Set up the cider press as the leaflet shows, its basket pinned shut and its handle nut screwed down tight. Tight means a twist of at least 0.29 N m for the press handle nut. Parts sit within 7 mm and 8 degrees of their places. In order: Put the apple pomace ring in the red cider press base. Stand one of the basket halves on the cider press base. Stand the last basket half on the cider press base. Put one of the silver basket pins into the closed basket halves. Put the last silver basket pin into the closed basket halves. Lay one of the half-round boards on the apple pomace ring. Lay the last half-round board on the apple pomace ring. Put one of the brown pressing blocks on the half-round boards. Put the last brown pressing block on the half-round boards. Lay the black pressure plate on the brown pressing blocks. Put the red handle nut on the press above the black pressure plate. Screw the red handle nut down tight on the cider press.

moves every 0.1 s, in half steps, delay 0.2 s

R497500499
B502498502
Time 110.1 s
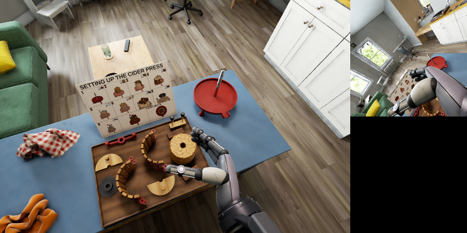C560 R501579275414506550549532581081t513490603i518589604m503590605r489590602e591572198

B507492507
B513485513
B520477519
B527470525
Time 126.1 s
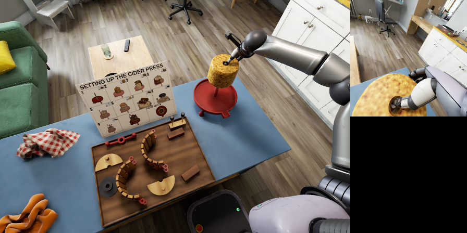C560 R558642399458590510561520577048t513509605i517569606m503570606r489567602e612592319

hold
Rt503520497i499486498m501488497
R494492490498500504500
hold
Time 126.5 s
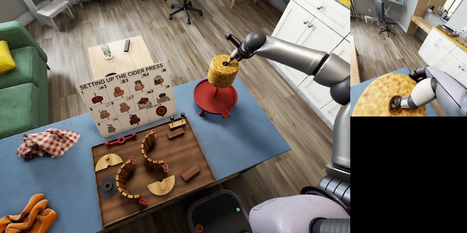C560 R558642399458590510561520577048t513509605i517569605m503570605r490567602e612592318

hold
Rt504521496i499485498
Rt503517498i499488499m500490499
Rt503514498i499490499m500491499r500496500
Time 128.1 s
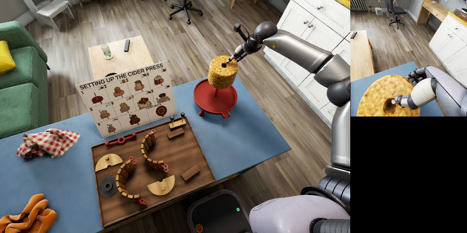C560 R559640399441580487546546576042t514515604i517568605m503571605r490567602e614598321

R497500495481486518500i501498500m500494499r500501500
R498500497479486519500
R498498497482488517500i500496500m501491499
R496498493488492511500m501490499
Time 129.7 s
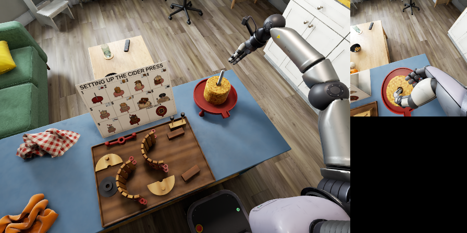C560 R559639399433567470531563571042t513512605i518566605m503566605r490567602e608606325

R512488516t500495500e404534502
R506488506t500497500i500503500e418528499
Re450516497
hold
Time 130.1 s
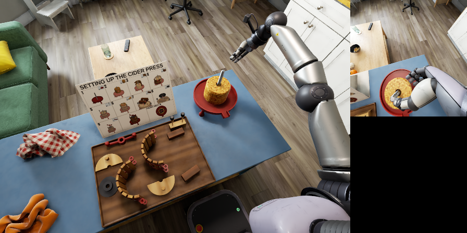C560 R561638402433567470531563571053t513506604i518572605m503572605r490573602e596610325

hold
hold
hold
hold
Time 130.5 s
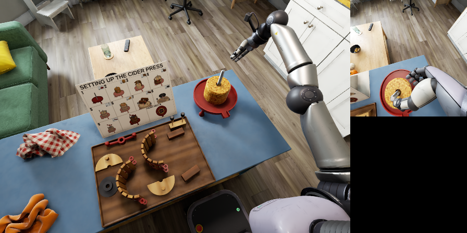C560 R561638402433567470531563571053t513506604i518572605m503572605r490573602e594611325

R492494493502496499500t500506500i500492500m500492500r500491500e548478500
R484492480503492498500i500489500m500489500r500489500
R478490471506490499500t500506500i500495500m500495500r500495500
R468490456509486499500t500505500i500496500m500496500r500496500
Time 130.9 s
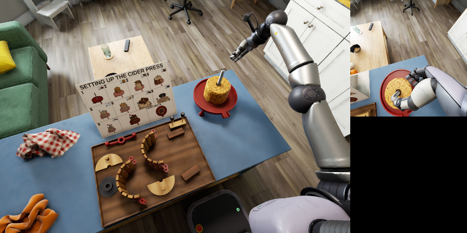C560 R560638401434568469530562572043t513510604i518566605m503566605r490566602e600608325

R445490437513476499500t500504500
R425492419517466497500t500504500
R415498406519460496500i500498500
R412508401520458498500i500499500
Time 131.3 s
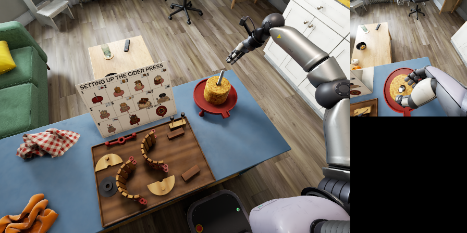C560 R551636390440572465519555581034t513516604i518562605m503562605r490562602e613601323

R411520399521458500500t500502500i500498500m500499500
R412534401521458500500t500501500i500501500e511486491
R413546402519460501500i500501500
R418556406517462502500i500501500
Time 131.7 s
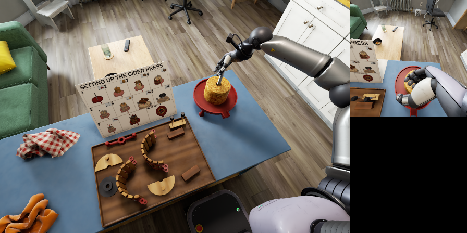C560 R536641373450577461499545589031t513517604i518561605m504561605r490562602e617598321

R424562412517464502500m500501500
R435562424515468503500
R450552441513476502500
R466536462508484502500
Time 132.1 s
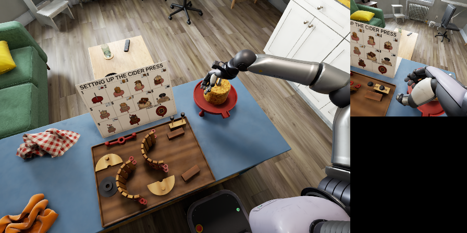C560 R525650360457580459481536591032t513517604i518562605m503562605r490562602e615598321

R484518480
R492506491
hold
hold
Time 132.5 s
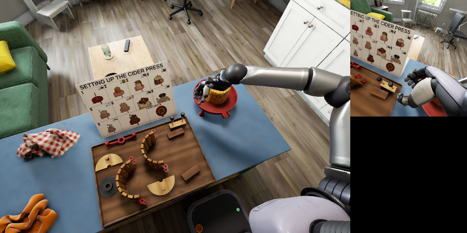C560 R521655356459581459475533591032t513517604i518562605m503562605r490562602e614599322

hold
hold
hold
B500508500
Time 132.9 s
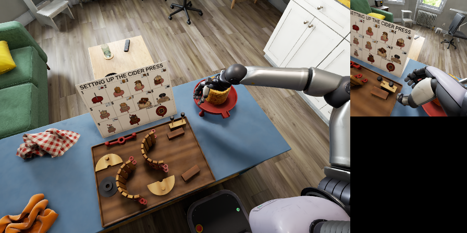C560 R521655356459581459475533591032t513517604i518562605m503562605r490562602e614599322

B500521500
B500537500
B500548500
B500555500
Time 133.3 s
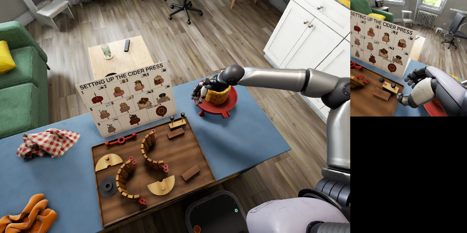C560 R514655353458581459474533591032t513517604i518562605m503562605r490562602e606599319

B500556500
B500551500
B500541500
B500527500
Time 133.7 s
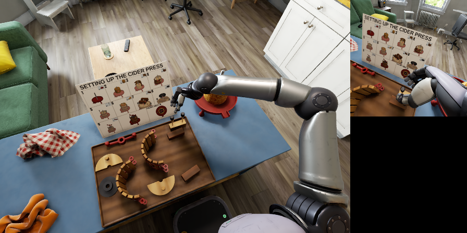C560 R489655343459581459475533591032t513517604i518562605m503562605r490562602e584599310

hold
hold
hold
hold
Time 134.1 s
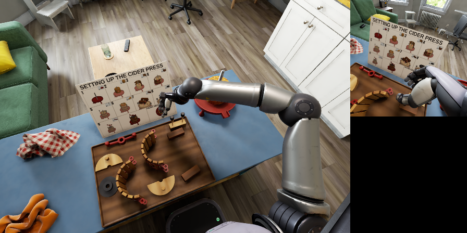C560 R485655342459581459475533591032t513517604i518562605m503562605r490562602e578599308

hold
hold
hold
hold
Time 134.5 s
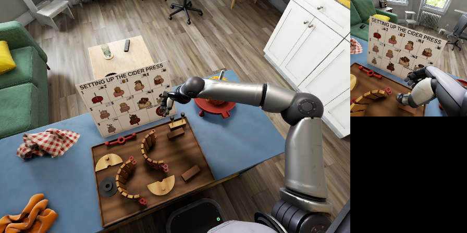C560 R485655341459581459475533591032t513517604i518562605m503562605r490562602e578599308

hold
hold
R486504483503494501500
R470510464506486503500
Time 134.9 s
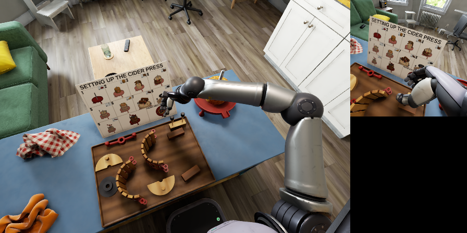C560 R485655341459581459475533591032t513517604i518562605m503562605r490562602e578599308

R447520441511476507500
R431526425512468509500
R421532412515464510500
R415532406516462512500
